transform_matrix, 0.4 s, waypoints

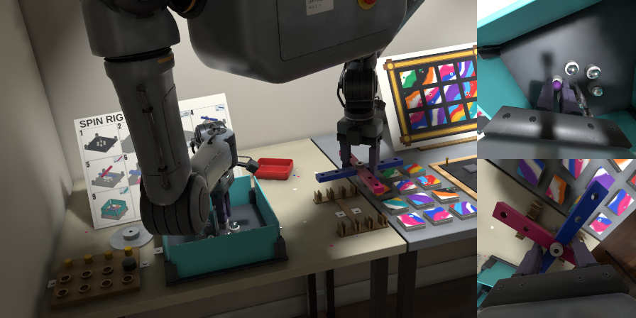R 126 -301 116, 0 0 -100, -94 -33 0, 58. L 311 -9 36, 0 0 -100, -57 82 0, 17. Base. Camera -539 500 645, 75 -51 -42, -60 -79 -11
right matrix: 0.330 -0.944 0.000 0.126 -0.944 -0.330 -0.002 -0.301 0.001 0.001 -1.000 0.116; gripper: 0.058
left matrix: -0.823 -0.568 -0.001 0.311 -0.568 0.823 0.000 -0.009 0.001 0.001 -1.000 0.036; gripper: 0.017
base: 0.000 0.000 0.000

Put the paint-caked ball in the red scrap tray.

right matrix: 0.329 -0.944 0.000 0.127 -0.944 -0.329 -0.001 -0.301 0.001 0.001 -1.000 0.116; gripper: 0.048
left matrix: -0.823 -0.567 0.000 0.312 -0.567 0.823 0.000 -0.008 0.000 0.000 -1.000 0.118; gripper: 0.000
